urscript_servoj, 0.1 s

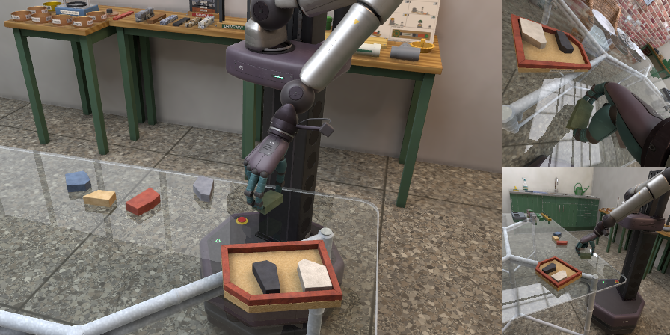R joints -90 71 -49 124 -33 -17 112, 392 218 55, 0 0 -100, 99 -10 0, 61, tips 15 7 124, 23 83 125, 6 83 125, -9 40 61, -21 39 55. Torso joints 717. Base. Camera 1150 682 659, -71 -48 -51, -57 82 2
servoj([-1.5760, 1.2306, -0.8488, 2.1563, -0.5787, -0.2904, 1.9487])
rq_move(93)
set_thumb([0.015, 0.007, 0.124])
set_index([0.023, 0.083, 0.125])
set_middle([0.006, 0.083, 0.125])
set_ring([-0.009, 0.040, 0.061])
set_little([-0.021, 0.039, 0.055])
set_torso([0.717])
set_base([0.000, 0.000, 0.0000])

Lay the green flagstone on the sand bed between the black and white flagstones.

servoj([-1.4752, 1.1882, -0.8958, 2.0270, -0.7537, -0.3694, 1.8523])
rq_move(132)
set_thumb([0.016, 0.025, 0.123])
set_index([0.023, 0.074, 0.125])
set_middle([0.006, 0.074, 0.123])
set_ring([-0.010, 0.040, 0.059])
set_little([-0.020, 0.040, 0.054])
